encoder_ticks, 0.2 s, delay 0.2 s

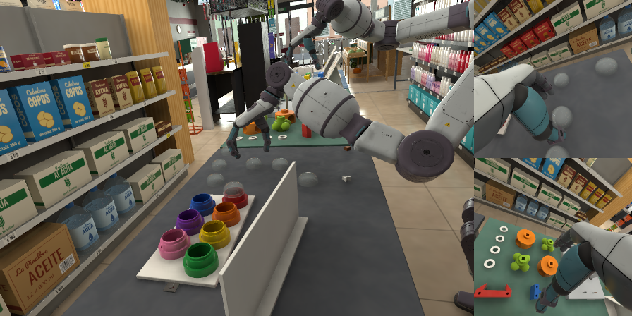R joints 104 22 -67 102 47 -98 67, 763 59 272, 0 0 -100, 100 0 0, 119, tips 21 -14 152, 30 130 154, 6 130 155. L joints 48 37 -2 100 12 -96 44, 741 530 62, 0 0 -100, -71 -71 0, 82, tips 21 -7 153, 30 -109 155, 6 -109 155. Torso joints 466. Base. Camera 179 1320 402, 58 -73 -35, -80 -58 -12
3227,2297,1282,3203,2583,932,2814,119,21,-14,152,30,130,154,6,130,155,2595,2470,2029,3189,2181,961,2551,82,21,-7,153,30,-109,155,6,-109,155,466,0,0,2048

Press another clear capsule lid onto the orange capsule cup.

3227,2297,1282,3203,2583,932,2814,119,21,-14,152,30,130,154,6,130,155,2574,2461,2027,3172,2171,992,2555,69,21,-15,153,30,-103,155,5,-100,155,466,0,0,2048
